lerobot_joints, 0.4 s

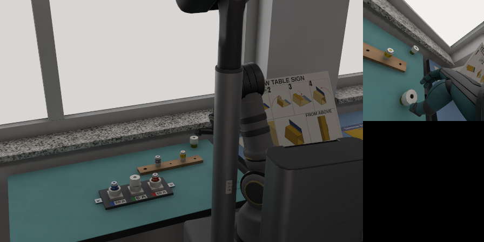R joints -40 14 -41 125 -28 12 51, 487 -24 79, 0 0 -100, 92 -40 0, 46, tips 12 10 104, 20 69 105, 5 69 105. Torso joints 494. Base. Camera -775 436 792, 89 -23 -40, -25 -97 -1
{"j1.pos": -39.9, "j2.pos": 14.1, "j3.pos": -41.3, "j4.pos": 124.7, "j5.pos": -28.0, "j6.pos": 12.2, "j7.pos": 51.4, "grip.pos": 58, "thumb_x.pos": 12.1, "thumb_y.pos": 9.8, "thumb_z.pos": 104.4, "index_x.pos": 19.7, "index_y.pos": 68.8, "index_z.pos": 105.2, "middle_x.pos": 5.1, "middle_y.pos": 68.8, "middle_z.pos": 105.5, "t1.pos": 493.5, "forward.pos": 0.0, "left.pos": 0.0, "turn_left.pos": 0.0}

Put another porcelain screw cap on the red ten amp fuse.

{"j1.pos": -38.5, "j2.pos": 20.4, "j3.pos": -40.6, "j4.pos": 125.2, "j5.pos": -26.6, "j6.pos": 6.1, "j7.pos": 52.9, "grip.pos": 51, "thumb_x.pos": 13.2, "thumb_y.pos": 12.8, "thumb_z.pos": 104.4, "index_x.pos": 19.7, "index_y.pos": 66.8, "index_z.pos": 105.2, "middle_x.pos": 5.1, "middle_y.pos": 66.8, "middle_z.pos": 105.5, "t1.pos": 493.5, "forward.pos": 0.0, "left.pos": 0.0, "turn_left.pos": 0.0}
